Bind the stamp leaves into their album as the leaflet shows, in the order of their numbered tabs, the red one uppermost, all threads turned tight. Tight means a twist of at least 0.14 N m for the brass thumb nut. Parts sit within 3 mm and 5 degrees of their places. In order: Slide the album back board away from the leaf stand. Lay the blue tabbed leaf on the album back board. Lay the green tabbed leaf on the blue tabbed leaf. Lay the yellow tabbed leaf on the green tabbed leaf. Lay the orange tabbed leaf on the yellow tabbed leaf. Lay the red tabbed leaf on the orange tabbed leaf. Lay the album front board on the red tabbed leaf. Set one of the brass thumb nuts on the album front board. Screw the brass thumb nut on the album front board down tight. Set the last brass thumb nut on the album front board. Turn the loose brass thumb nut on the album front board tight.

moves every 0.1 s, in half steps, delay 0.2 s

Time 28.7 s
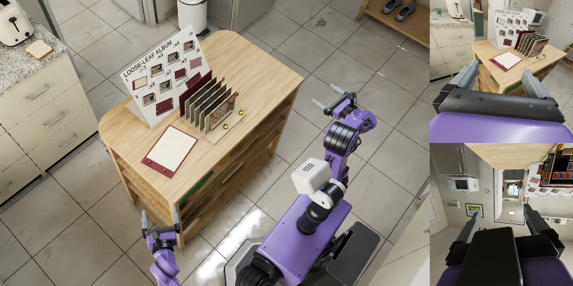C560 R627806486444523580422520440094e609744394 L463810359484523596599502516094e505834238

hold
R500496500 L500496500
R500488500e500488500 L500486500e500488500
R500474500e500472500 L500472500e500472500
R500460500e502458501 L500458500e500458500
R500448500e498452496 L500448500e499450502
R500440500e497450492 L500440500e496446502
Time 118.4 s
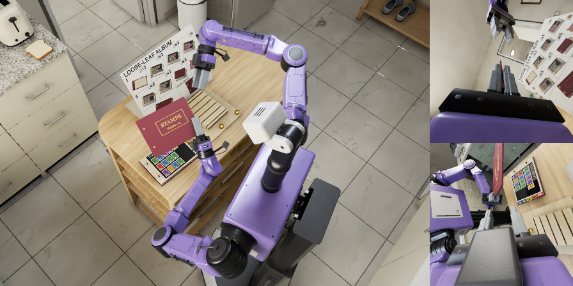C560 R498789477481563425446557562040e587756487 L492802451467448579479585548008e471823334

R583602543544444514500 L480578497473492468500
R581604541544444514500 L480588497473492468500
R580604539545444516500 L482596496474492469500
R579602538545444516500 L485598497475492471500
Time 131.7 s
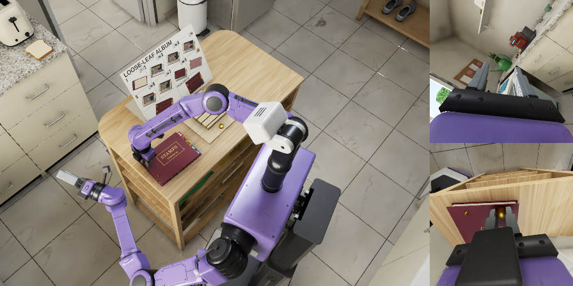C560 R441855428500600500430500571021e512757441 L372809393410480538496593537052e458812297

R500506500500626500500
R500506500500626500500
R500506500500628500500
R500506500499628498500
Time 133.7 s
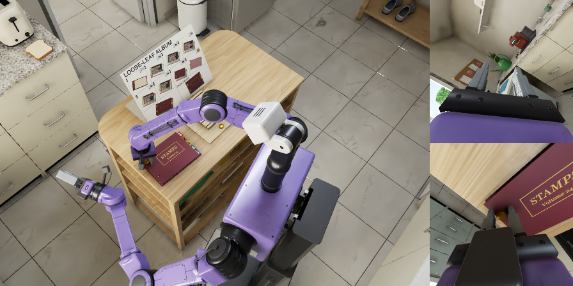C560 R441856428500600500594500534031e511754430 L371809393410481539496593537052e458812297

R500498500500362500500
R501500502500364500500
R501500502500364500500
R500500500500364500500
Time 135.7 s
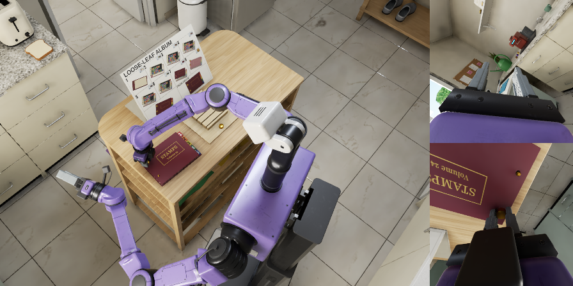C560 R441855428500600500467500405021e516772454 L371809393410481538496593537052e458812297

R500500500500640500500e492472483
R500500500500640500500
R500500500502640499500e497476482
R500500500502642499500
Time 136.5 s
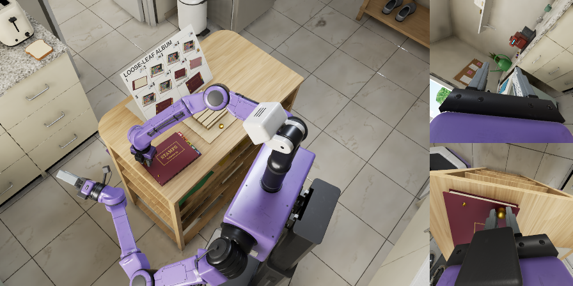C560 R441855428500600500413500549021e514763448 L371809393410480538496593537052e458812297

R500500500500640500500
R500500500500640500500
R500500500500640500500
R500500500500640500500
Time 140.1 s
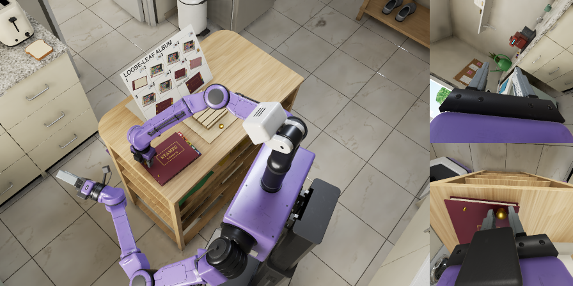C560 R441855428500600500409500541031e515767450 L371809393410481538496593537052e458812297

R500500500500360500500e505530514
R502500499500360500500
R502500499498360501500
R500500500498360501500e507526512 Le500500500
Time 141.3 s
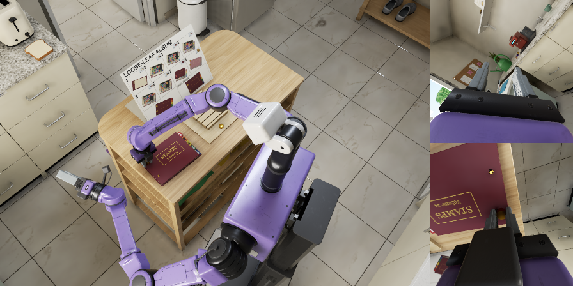C560 R441855428500600500418500443021e516773454 L371809393410480538496593537052e458812297

R500500500500640500500
R500500500500640500500e493478485
R500500500500640500500
R500500500500640500500
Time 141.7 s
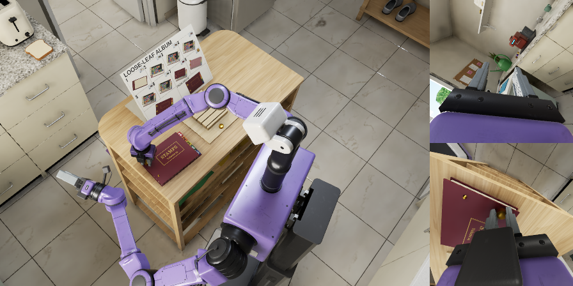C560 R441856428500600500404500528021e515769452 L371809393410480538496593537052e458812297

R500500500500640500500
R500500500500640500500e492476476
R500500500500642500500
R500500500500642500500
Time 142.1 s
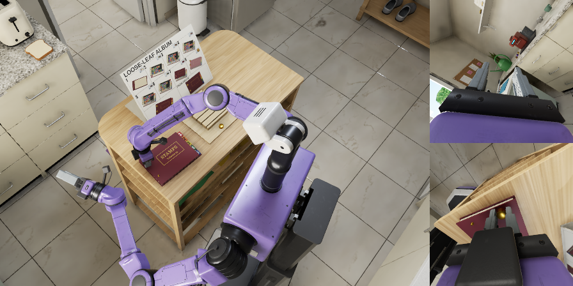C560 R441856428500600500462500592021e514764448 L371809393410480538496593537052e458812297

R500500500500640500500e493478470
R500500500500640500500
R500500500500640500500
R500500500500640500500
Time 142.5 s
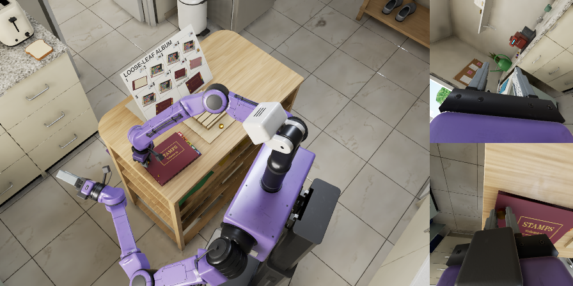C560 R441856428500600500548500588021e513759443 L371809393410480538496593537052e458812297

R500502500500640500500e495486466
R500502500500640500500
R500502500500640500500
R500502500500640500500
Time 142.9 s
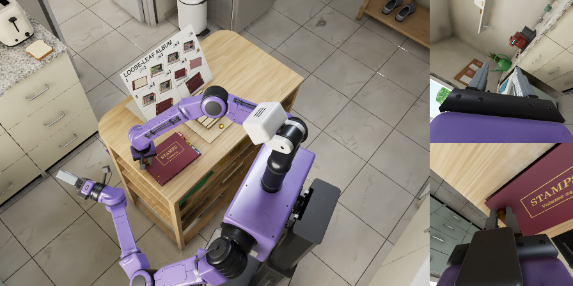C560 R441856428500600500599500517021e511756436 L371809393410480538496593537052e458812297

R500502500500632500500e495492466
R500500500502590499500
L500500500
R500500500500510500500
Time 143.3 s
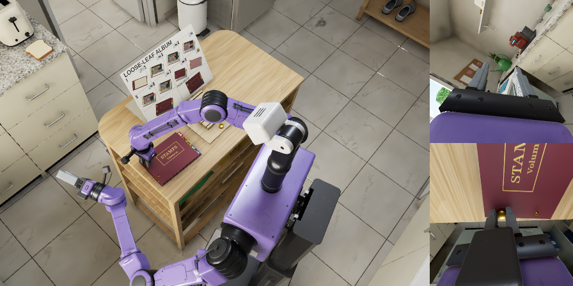C560 R441856428500600500577500437021e511753430 L371809393410480538496593537052e458812297

hold
hold
R500500500500450500510
R500500500500402500500
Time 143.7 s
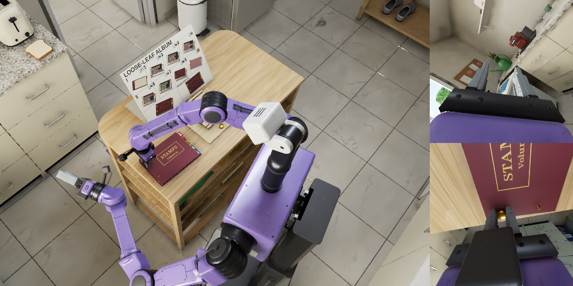C560 R441856428500600500571500429021e510753429 L371809393410480538496593537052e458812297

R500500500500368500500
R500500500500362500500e507512542
R500500500500360500500
R501500502500360500500
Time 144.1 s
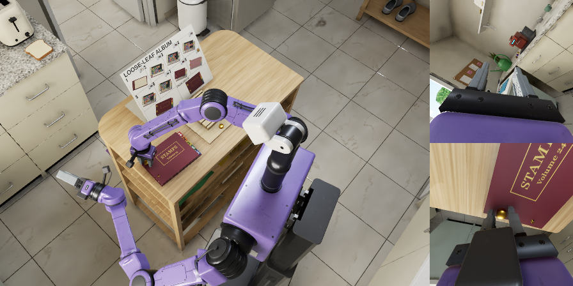C560 R441856428500600500598500481031e511754432 L371809393410481538496593537052e458812297

R500502500500360500500
R500500500500360500500
R500500500500360500500e507524535
R501500502500360500500
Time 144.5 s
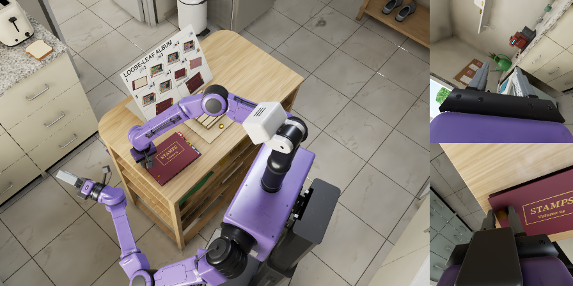C560 R441856428500600500576500565031e512757439 L371809393410481538496593537052e458812297

R500500500500360500500
R500500500500360500500e507526530
R500500500500360500500
R500500500500360500500
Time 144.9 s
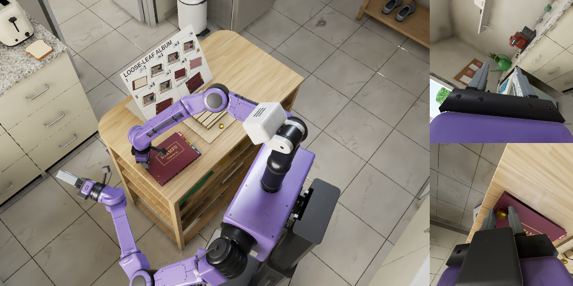C560 R441856428500600500497500600031e513761445 L371809393410481538496593537052e458812297

R500500500500360500500e506528521
R500500500500360500500
R500500500500360500500
R500500500501360502500e507528520
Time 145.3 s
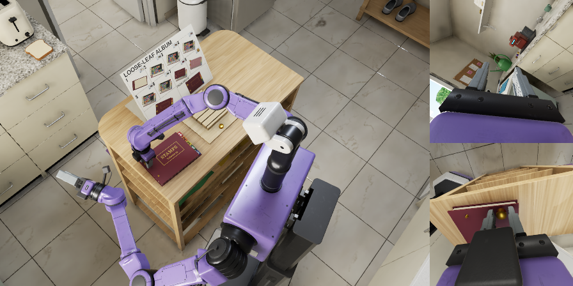C560 R441856428500600500420500560031e514766449 L371809393410481539496593537052e458812297

R502500499500360500500
R500500500500360500500
R500500500500360500500e507526512
R500500500498360501500
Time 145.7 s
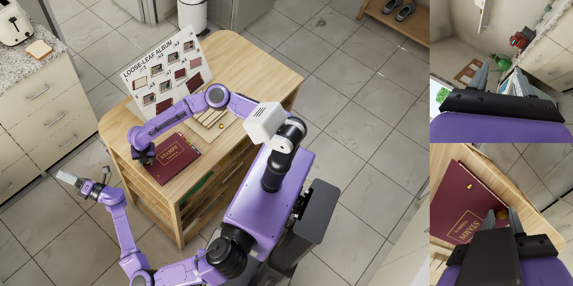C560 R441856428500600500403500476031e515771453 L371809393410480538496593537052e458812297

R500500500498360501500e511528514
R500500500500376500478
R502502499500460500500
R500500500500554500500e499494498
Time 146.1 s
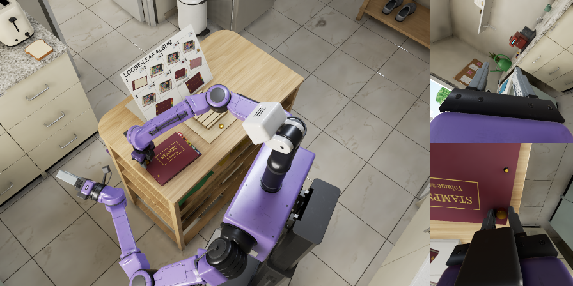C560 R441856428500600500458500409031e517776455 L371809393410481538496593537052e458812297

R500500500500618500500
R500500500500636500500
R500500500500640500500e494470489
R500500500500640500500
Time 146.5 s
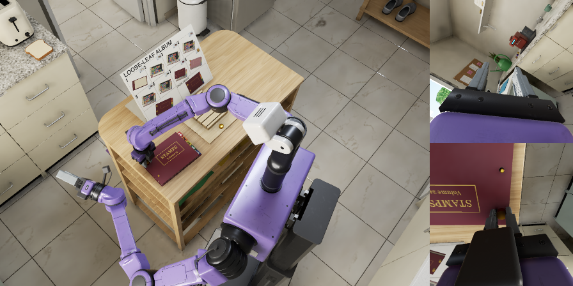C560 R441856428500600499432500426021e517776455 L371809393410480538496593537052e458812297

R500500500502640499500e495476486
R500500500502640499500
R500500500500640500500
R500500500500640500500e494474482
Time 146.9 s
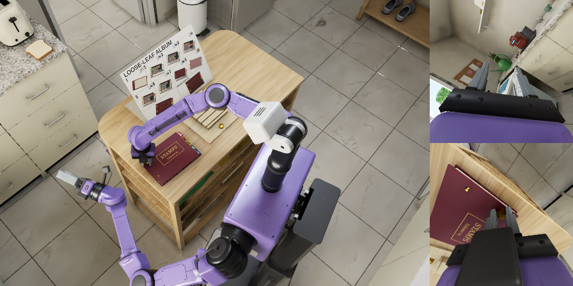C560 R441856428500600500400500506021e515770453 L371809393410480538496593537052e458811297

R500500500500640500500
R500500500500640500500
R500500500500640500500e492476476
R500500500500640500500
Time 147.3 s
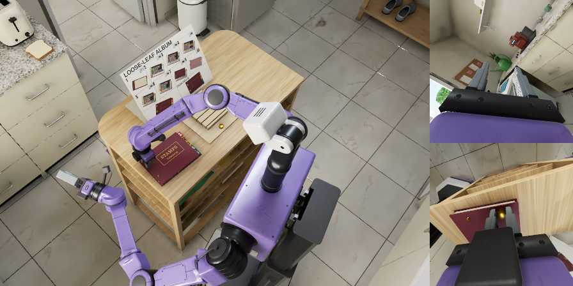C560 R441856428500600500442500582021e514765449 L371809393410480538496593537052e458812297

R500500500500640500500
R500500500500642500500e493478470
R500500500500640500500
R500500500500640500500
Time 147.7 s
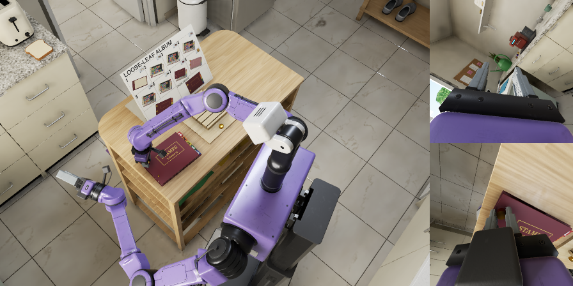C560 R441856428500600500527500596021e513761445 L371809393410480538496593537052e458812297

R500500500500640500500
R500500500500640500500e495484466
R500500500500640500500
R500500500500640500500
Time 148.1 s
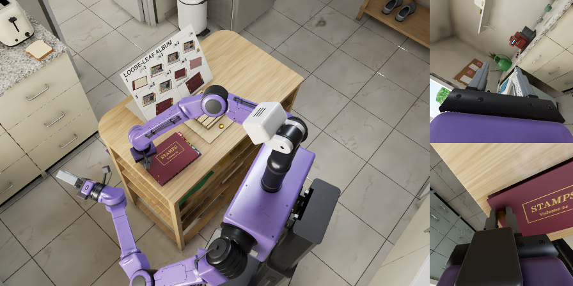C560 R441856428500600500592500539021e512757438 L371809393410480538496593537052e458812297

R500500500500640500500
R500500500502632499500e493494465
R500500500502590499500
R500500500500544500500
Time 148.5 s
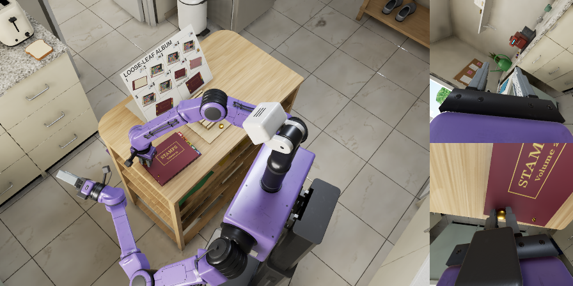C560 R441856428500600499588500452021e511754432 L371809393410480538496593537052e458812297

hold
hold
hold
R500500500500450500510
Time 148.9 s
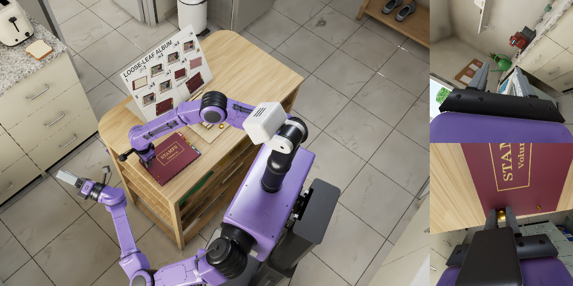C560 R441856428500600500570500429021e510754429 L371809393410480538496593537052e458812297

R500500500500400500500
R501500502500366500500
R501500502500360500500e505514539
R501500502500360500500
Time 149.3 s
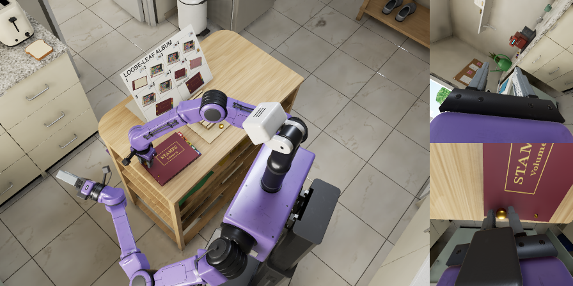C560 R441856428500600500592500460031e511754431 L371809393410481538496593537052e458812297

R500500500500360500500
R500500500500360500500
R500498500500360500500e506522538
R500500500500360500500
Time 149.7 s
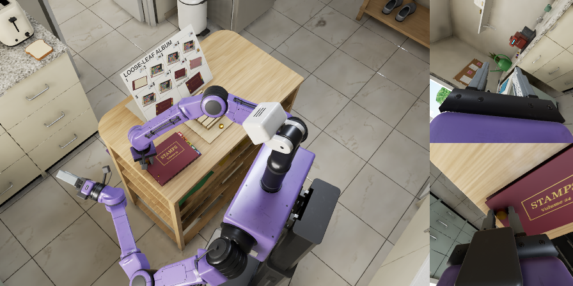C560 R441856428500600500588500547031e512756438 L371809393410481538496593537052e458812297

R500500500500360500500
R500500500500360500500
R500500500500360500500e506526528
R500498500500360500500
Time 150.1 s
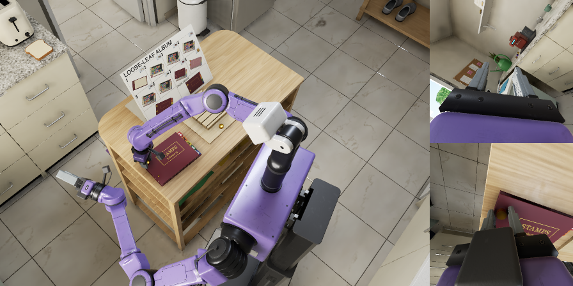C560 R441856428500600500519500598031e513760444 L371809393410481539496593537052e458812297

R501500502500360500500
R500500500500360500500e507528522
R500500500500362500500
R500500500500362500500
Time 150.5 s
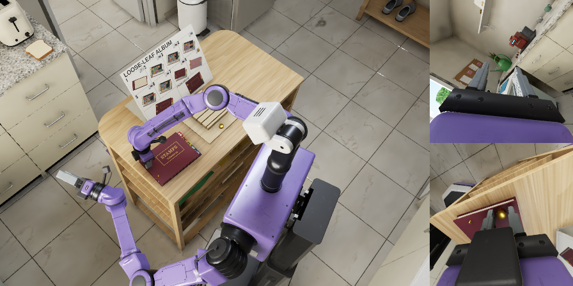C560 R441856428500600500435500576031e514765448 L371809393410481538496593537052e458812297

R500500500500360500500e509528518
R502500499500360500500
R500500500500360500500
R500498500500360500500e508526514
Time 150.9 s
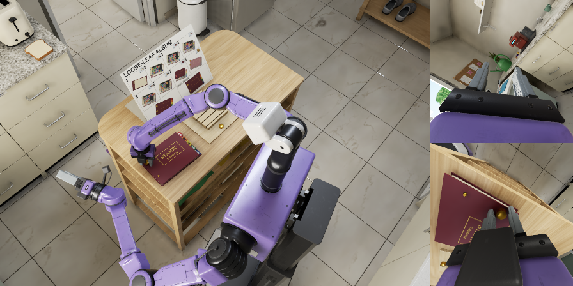C560 R441856428500600500400500498031e515770452 L371809393410481538496593537052e458812297

R500500500500360500500
R500500500498360501500
R500500500500376500478e506526508
R500500500500454500500
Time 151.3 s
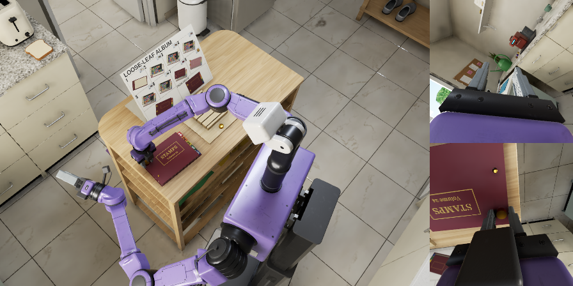C560 R441856428500600500439500421031e516775454 L371809393410480538496593537052e458812297

R500500500500544500500
R500500500500608500500
R500500500500628500500e497474492
R500500500500630500500
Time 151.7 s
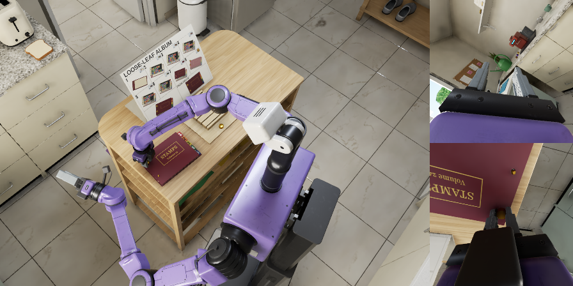C560 R441856428500600500462500408021e517777455 L371809393410481538496593537052e458812297

R500500500500628500500e498482494
R500500500500628500500
R500500500500630500500
R500500500500630500500
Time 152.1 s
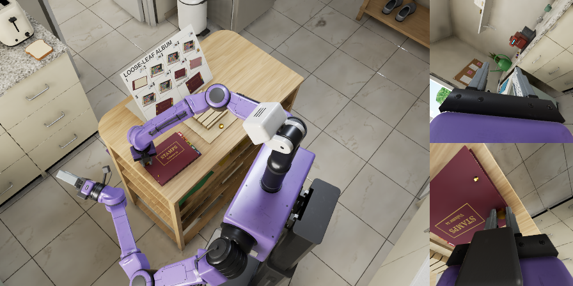C560 R441856428500600500403500474021e516772454 L371809393410480538496593537052e458812297

R500500500500630500500e495476486
R500500500500628500500
R500500500500628500500
R500500500500628500500
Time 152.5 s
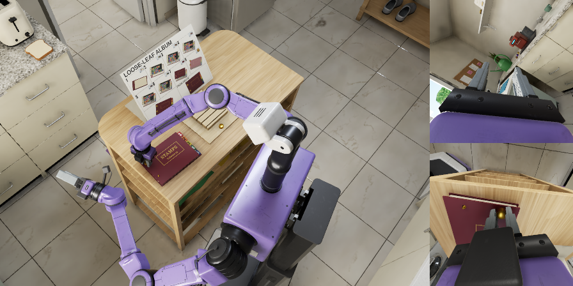C560 R441856428500600500416500554021e515768451 L371809393410480538496593537052e458812297

R500500500500630500500e493476478
R500500500499630498500
R500500500499628498500
R500500500500628500500e492480473
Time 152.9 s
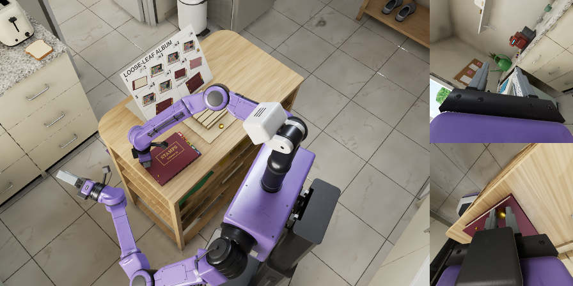C560 R441856428499600500482500598021e514763447 L371809393410480538496593537052e458812297

R500500500500628500500
R500500500500630500500
R500500500502630499500
R500500500502630499500e494486469
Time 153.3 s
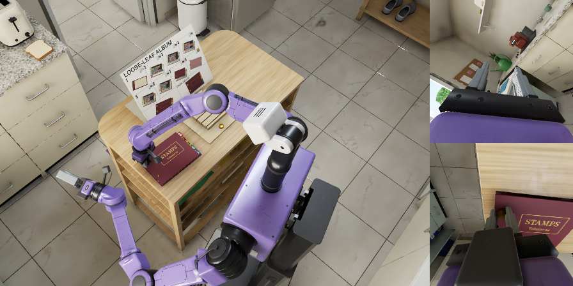C560 R441856428500600500559500581021e513759443 L371809393410480538496593537052e458812297

R500500500502620499500
R501500502500582500500
R501500502500540500500
hold
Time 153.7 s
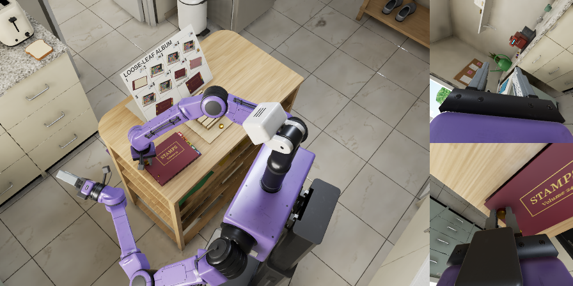C560 R441856428500600500599500515021e511756437 L371809393410480538496593537052e458812297

hold
hold
R500500500500452500510
R500500500500402500500
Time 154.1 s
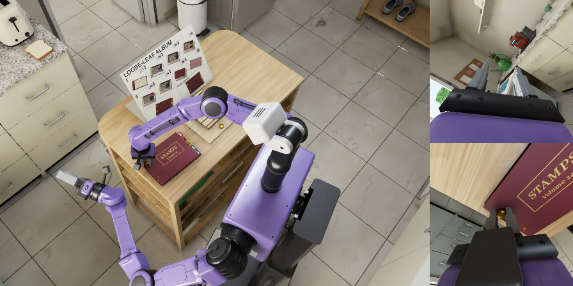C560 R441856428500600500600500505021e511755436 L371809393410480538496593537052e458812297

R500500500500370500500
R501498502500364500500e508518537
R501498502500364500500
R500498500500364500500
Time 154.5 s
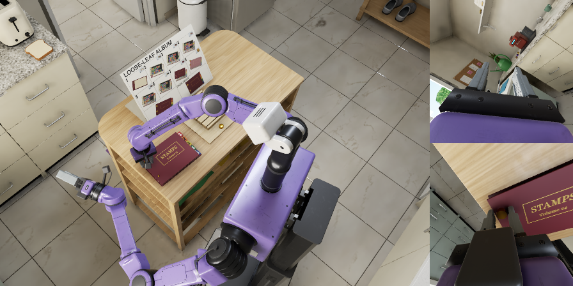C560 R441856428500600500580500560031e512757439 L371809393410481538496593537052e458812297

R500500500500364500500e507524530
R500500500500378500478
R500500500500452500500
R500500500500538500500
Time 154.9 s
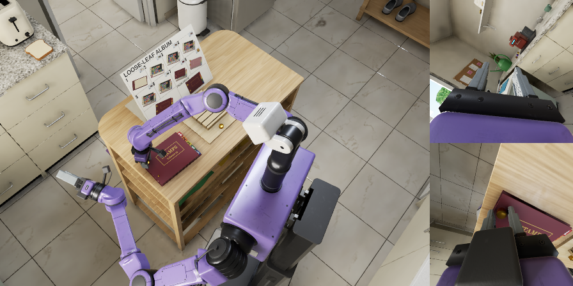C560 R441856428500600500507500600029e513761445 L371809393410481538496593537052e458812297

R500500500500598500500e497484482
R500500500500616500500
R500502500500620500500
R500502500500620500500
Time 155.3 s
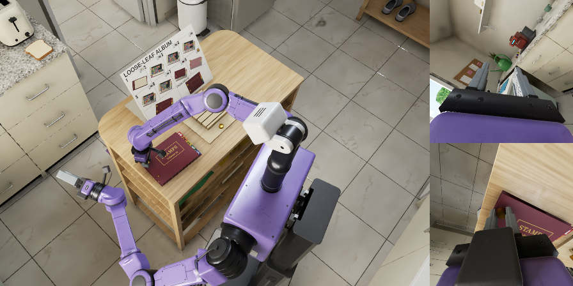C560 R441856428500600500528500596021e513761445 L371809393410480538496593537052e458812297

R500502500500620500500e495484474
R500502500500614500500
R498500501500596500500
R498500501500574500500
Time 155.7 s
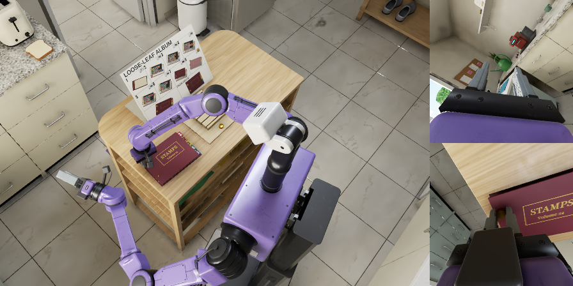C560 R441856428500600500586500551022e512757440 L371809393410480538496593537052e458812297

R500500500500548500500
R500500500500530500500
R500500500500516500500
hold
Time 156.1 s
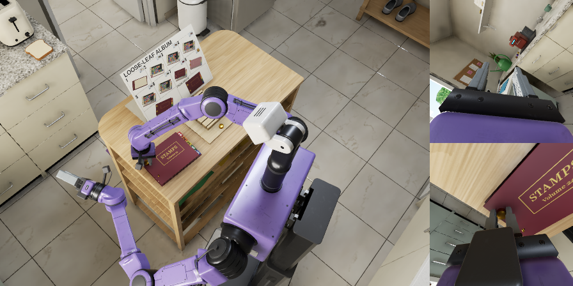C560 R441856428500600500600500510021e511756436 L371809393410480538496593537052e458812297

hold
hold
R500500500500500500519
hold
hold
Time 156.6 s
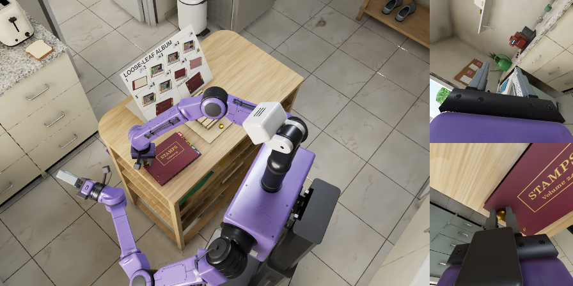C560 R441856428500600500600500505021e511755435 L371809393410480538496593537052e458812297

hold
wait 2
R500492500
R503480500
R510466503500496500500
